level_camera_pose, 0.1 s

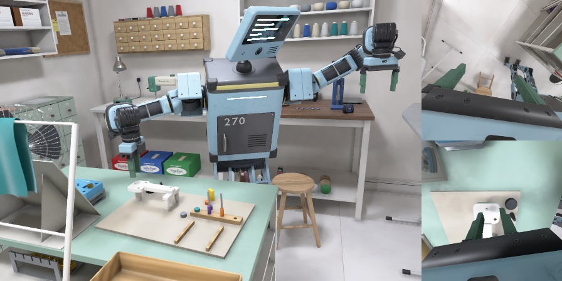R -302 460 1088, -1 100 0, 19 0 98, 35. L 639 234 1254, 0 100 0, -100 0 -7, 110. Base. Camera 1460, -2 31 95, 100 5 0
R425615522499600500519500598035 L660558564500600500400500493110 B500500500

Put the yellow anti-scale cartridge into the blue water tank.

R440615520499600500504500600035 L660559564
